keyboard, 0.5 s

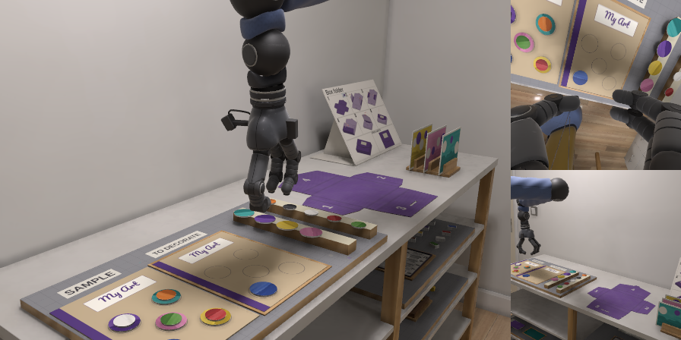R 31 306 863, 5 99 12, 40 -13 91, 48, tips 0 -36 158, 15 34 160, -15 34 160. Base. Camera 495, 0 28 96, 100 0 0

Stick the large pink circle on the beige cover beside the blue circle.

> d28 f21 w54 k1 e3 j1
